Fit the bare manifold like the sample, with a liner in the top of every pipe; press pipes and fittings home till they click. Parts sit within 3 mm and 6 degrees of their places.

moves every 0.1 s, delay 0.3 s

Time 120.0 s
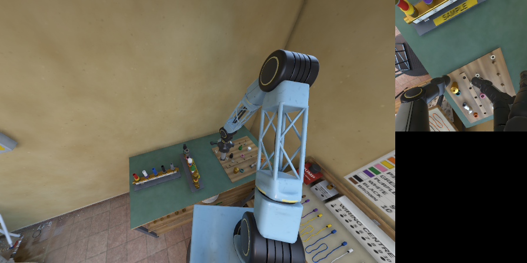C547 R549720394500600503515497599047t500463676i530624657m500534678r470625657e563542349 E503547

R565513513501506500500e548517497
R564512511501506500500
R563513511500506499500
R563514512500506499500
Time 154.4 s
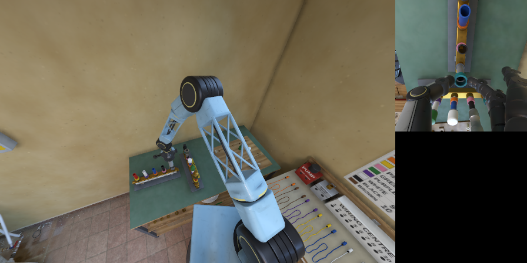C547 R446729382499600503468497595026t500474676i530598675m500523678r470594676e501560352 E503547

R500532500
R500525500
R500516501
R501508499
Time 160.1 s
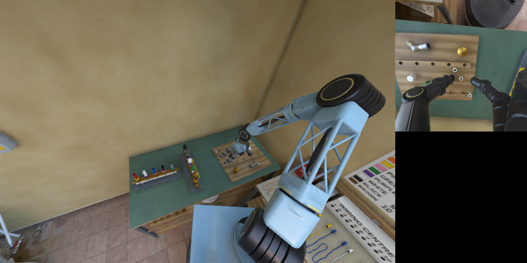C547 R579723395499600501408500460042t500466676i530623659m500532678r470624657e615558340 E503547

R553518505501481499500e534526484
R554521506501481499500e531528485
R554524505500481499500e530531486
R553529505500481499500e528535487
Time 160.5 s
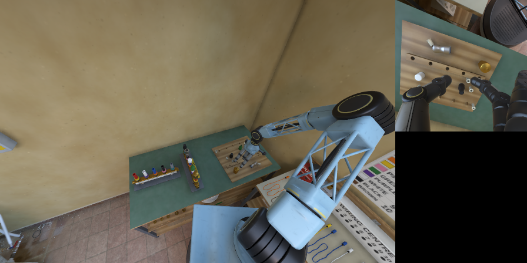C547 R602730397500600501423501436042t500466676i530623659m500532678r470624657e631568333 E503547

R552533505501482499500e526539489
R543536505501485499500e520539494
R533537504501489498500e513536500
R519532503501493498500
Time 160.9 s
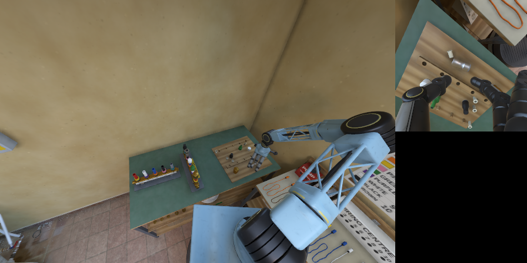C547 R625742399500600501445501417042t500466676i530623659m500532678r470624657e645582326 E503547

R508525501501497499500
R502514500
R500505500
hold
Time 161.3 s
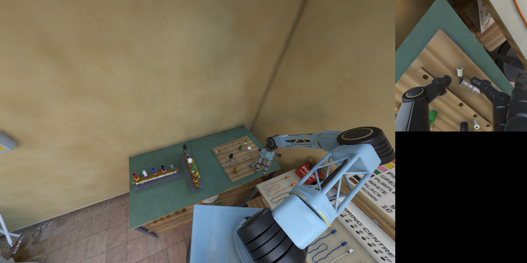C547 R637756401500600501458501409042t500466676i530623659m500532678r470624657e652599324 E503547

hold
hold
R500510501500495500500t500501500i500502498m500499500
R500520502500491500500t500504500m500495500
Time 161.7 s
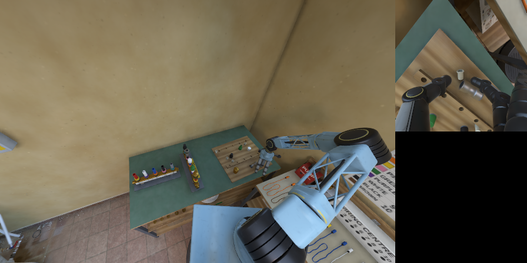C547 R638759401501600502458502409042t500466676i530623659m500532678r470624657e652601325 E503547

R500523501t500505500
R500518501t500501500m500498500
R499511500t500504499i500501499m500494498r500498502
R500504500t500501500i500503498m500498500r500500499
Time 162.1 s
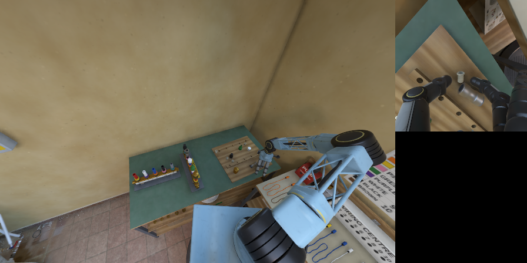C547 R638764401500600502465502406038t500468676i530622659m500529678r470624657e652605326 E503547

Rt500502500m500497500r500499500
Rt500504499i500500499m500493499r500497503
Rt500507498i500492506m500488497r500494505
Ri500492506m500488497r500492506
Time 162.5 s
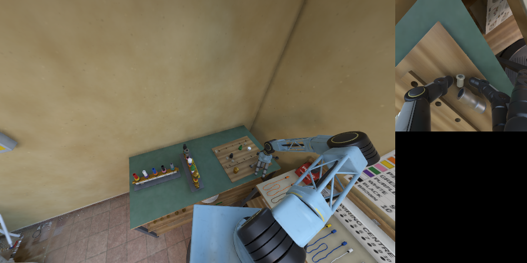C547 R638768401500600501465502406033t500471675i530623659m500527677r470623658e652609328 E503547

Rt500498501i500504497m500503501r500502498
Ri500507495r500510491
Rt500495502
Rm500506502r500508493
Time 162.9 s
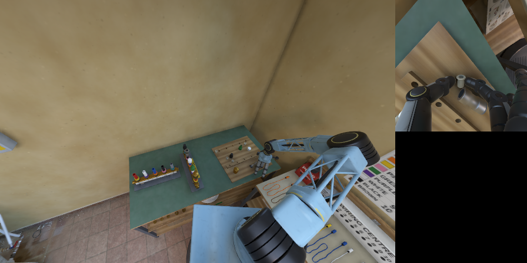C547 R638768401500600502465502406018t500476674i530617663m500517675r470614666e652609328 E503547

Rt500497501m500505502
Rt500501501m500501502r500502498
Rt500504500m500497501
R500502499t500505500
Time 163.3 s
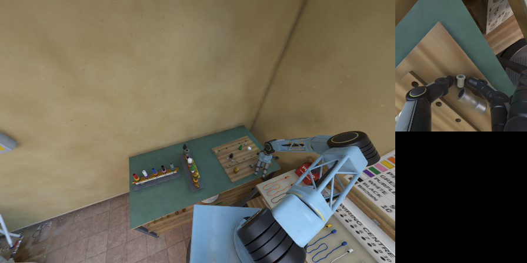C547 R638768401501600502465502406027t500473676i530625657m500523677r470623658e652608328 E503547

Rt500506500m500496501
Rt500505500m500496500
Rt500505500m500496500
R501503501t500505500m500495500
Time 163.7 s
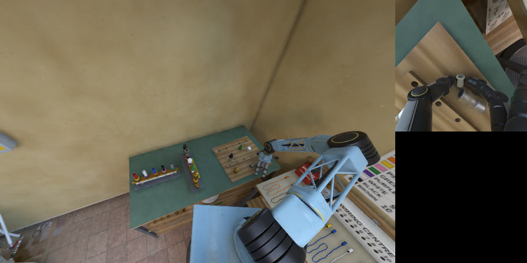C547 R638768401500600502465502406022t500476676i530625657m500521678r470624657e652608328 E503547

Rt500505500
Rt500505500
Rt500505500m500494500
Rt500501499m500498499
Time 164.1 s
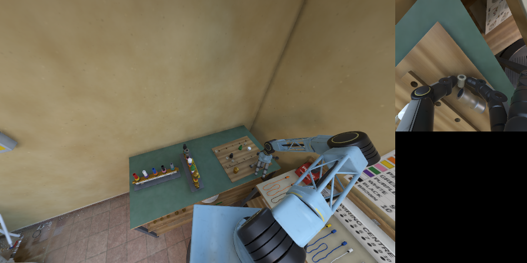C547 R638768401500600501465501406016t500481676i530625657m500520678r470624657e652609328 E503547

Rt500503498i500498501m500493497r500497502
Rt500504498i500494505m500491497r500493506
Ri500493506r500493506
R500501500t500503499i500492506r500492506
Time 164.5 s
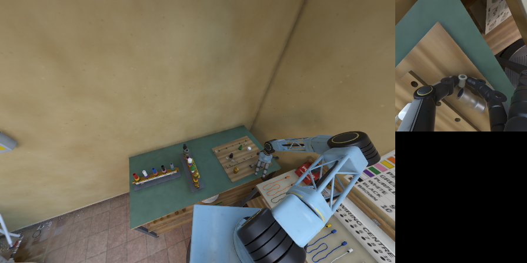C547 R638768401500600501465501406013t500484676i530625657m500520678r470624657e652608328 E503547

R501499500i500492506r500492506
R501497501i500492506r500492506e502500497
R500495501i500492505r500492505
R499491500i500492505r500492505
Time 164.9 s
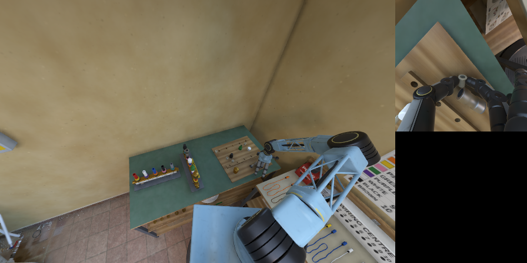C547 R638768401500600502465502406011t500484675i530616664m500519678r470615664e652608328 E503547

R500489500
Ri500494503r500494503
hold
Ri500495502r500496502
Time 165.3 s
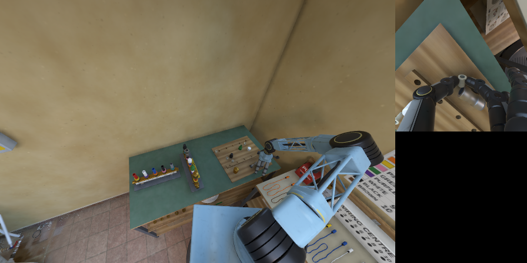C547 R638765401501600502465502406011t500484676i530606670m500518678r470606671e652607327 E503547

hold
hold
R499484499500499500500
R496467498500499499500
R487451495501498498500e493456492
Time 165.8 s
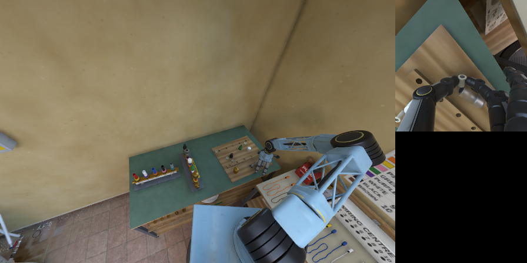C547 R638764401501600502465502406011t500484676i530600673m500518678r470601673e652606326 E503547

R475445490502496496500e489448490
R465447486503494494500e484445491
R457453483503493493500e475445498
R449459481503492493500e466446505
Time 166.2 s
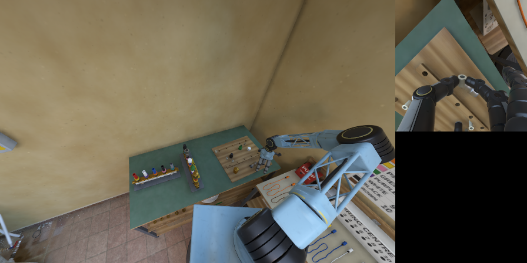C547 R635752400502600503467503406011t500484676i530600673m500518678r470600674e651594324 E503547

R445464480504491492500e462450509
R441469478505491491500e462459511
R439472478505490490500e464468513
R438475479504490490500e465477516
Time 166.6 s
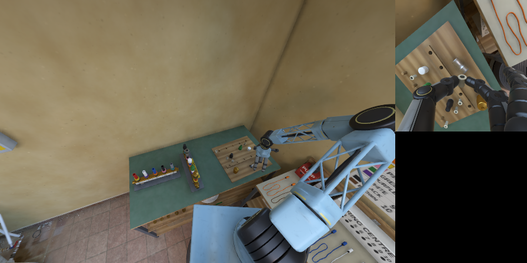C547 R618731394511599509477512403011t500484676i530600673m500518678r470600674e640570323 E503547

R437478480505490490500e465484521
R435481481505490490500e462490527
R435482481505490490500e457495532
R440485483505490490500e454499534
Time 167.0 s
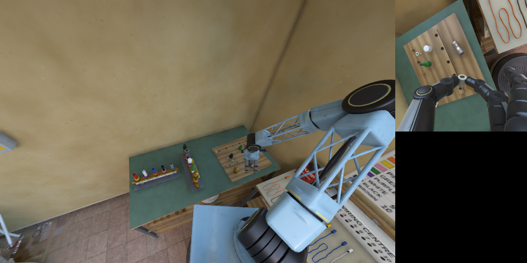C547 R593718385523595520494522403011t500484676i530600673m500518678r470600674e625556328 E503547

R444487485505491491500e453503534
R448489486504492491500e451506534
R451490487504493492500e449507532
R452492488504493492500e446508530
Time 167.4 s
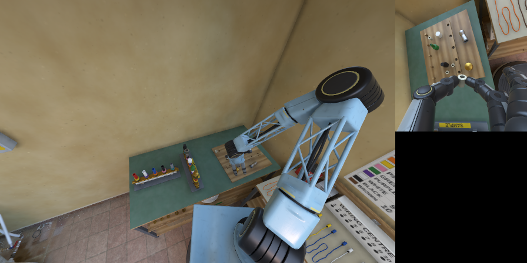C547 R566710377533589532512529405011t500484676i530600673m500518678r470600674e607553341 E503547

R452492489504492492500e444510527
R453493489504492492500e442511524
R454493489504493492500e441511521
R454493490504493492500e440512518
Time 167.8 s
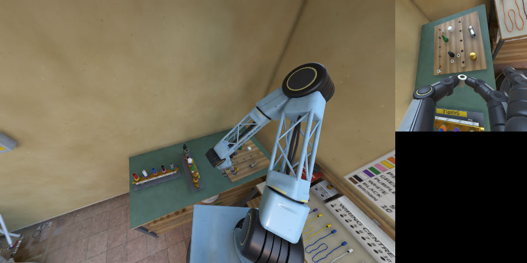C547 R545705372539582542527533410011t500484676i530600673m500518678r470600674e586555354 E503547

R453493491504493492500e439512514
R453494491504493493500e439512510
R451494490504493493500e438514506
R449494491505492492500e437515503
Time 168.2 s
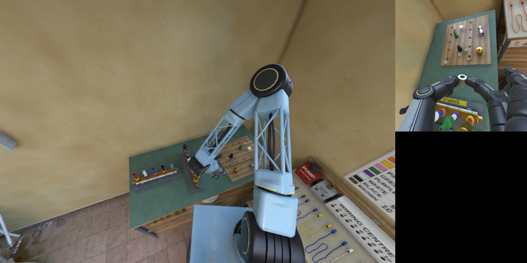C547 R525702367543575551541535416011t500484676i530600673m500518678r470600674e561560363 E503547

R447494491505491491500e436515498
R446494491505491491500e436515494
R444494491505491491500e437515491
R442495491506491491500e438515488
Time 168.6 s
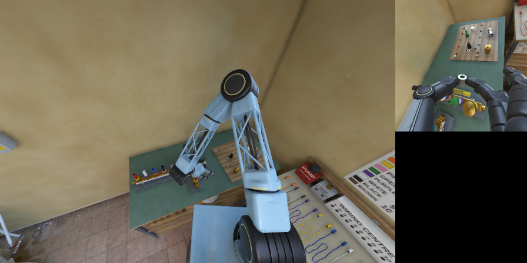C547 R504699364544566561554534423011t500484676i530600673m500518678r470600674e535565366 E503547

R440495492506490491500e439517483
R437496492506490490500e440518480
R434496492506489490500e441519476
R432498493507489490500e443520473
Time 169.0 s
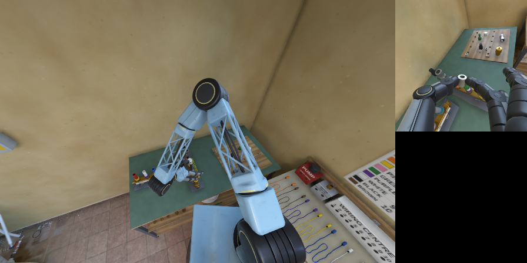C547 R480696360544555571568531434011t500484676i530600673m500518678r470600674e508572362 E503547

R432499494507488490500e447521472
R432501495506488490500e450521470
R432503496506488490500e453521468
R432506497507488490500e456525468
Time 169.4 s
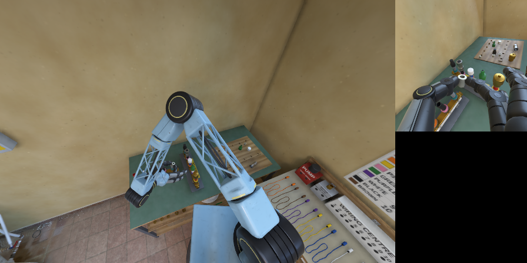C547 R451694357540542581581524447011t500484676i530600673m500518678r470600674e483579353 E503547

R432509498507488490500e459526467
R434513499506488490500e461528466
R435518499506488491500e464532466
R438527500505488491500e467538467
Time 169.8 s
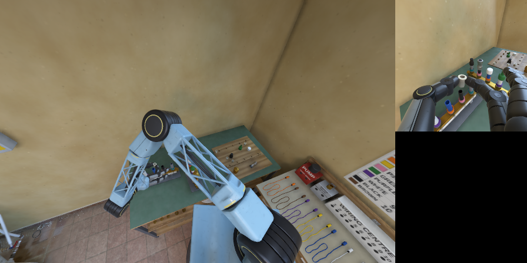C547 R422696356532529590592514463011t500484676i530600673m500518678r470600674e462589340 E503547

R443536501505488492500e471544469
R455541502504490494500e473540465
R470544502502493496500e474531458
R483538501501495498500e479522461
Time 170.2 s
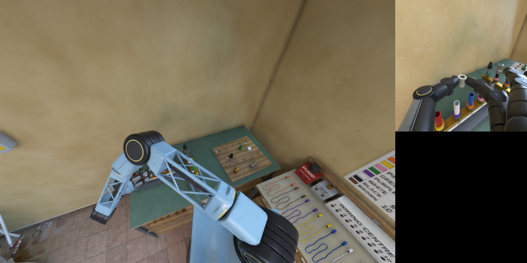C547 R394703356522517596597502478011t500484676i530600673m500518678r470600674e446604325 E503547

R493529501e488516476
R499517502499498500500
hold
hold
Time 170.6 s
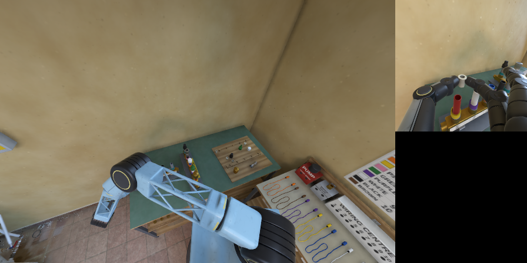C547 R379720356514510598599495486011t500484676i530600673m500518678r470600674e435619308 E503547

R501500501
hold
hold
hold
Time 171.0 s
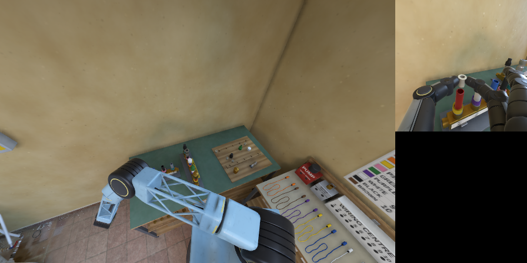C547 R378725356513511599599495488011t500484676i530600673m500518678r470600674e434622306 E503547

R500503502
R500506503
R501509503
R501509502
